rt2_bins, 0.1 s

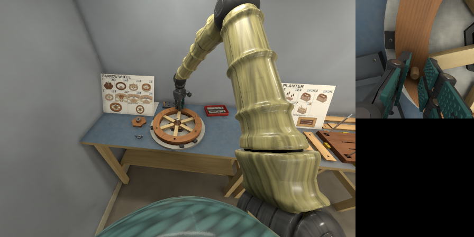R 818 -363 55, 0 0 -100, -49 87 0, 22. Base. Head -24 43. Camera 126 -35 645, 67 -30 -68, -41 -91 0

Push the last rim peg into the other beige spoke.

0 129 129 138 128 128 128 205 128 128 128 128 128
